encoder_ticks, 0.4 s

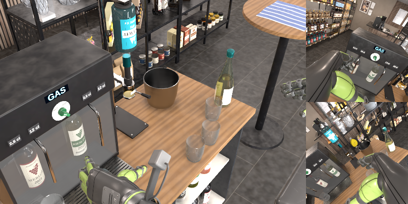R joints 95 40 -26 115 -87 89 -72, 362 -75 1407, -3 91 -41, 99 -2 -11, 96, tips 15 -12 123, 21 106 124, 4 106 125, -13 107 122, -28 104 102. L joints 71 128 14 129 107 -99 117, 184 382 1405, 85 -9 -51, -17 -98 -9, 93, tips 15 12 123, 19 -106 124, 4 -86 123, -13 -92 122, -28 -99 105. Torso joints 440. Camera -252 332 1944, 76 -5 -65, -7 -100 0
3130,2503,1753,3352,1054,3062,1226,96,15,-12,123,21,106,124,4,106,125,-13,107,122,-28,104,102,2851,3501,2202,3516,3260,916,3381,93,15,12,123,19,-106,124,4,-86,123,-13,-92,122,-28,-99,105,440

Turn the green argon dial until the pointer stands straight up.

3130,2503,1753,3351,1054,3062,1226,96,15,-12,123,21,106,124,4,106,125,-13,107,122,-28,104,102,2851,3501,2202,3516,3260,916,3381,72,15,12,123,16,-106,124,6,-44,78,-10,-40,68,-22,-40,63,440
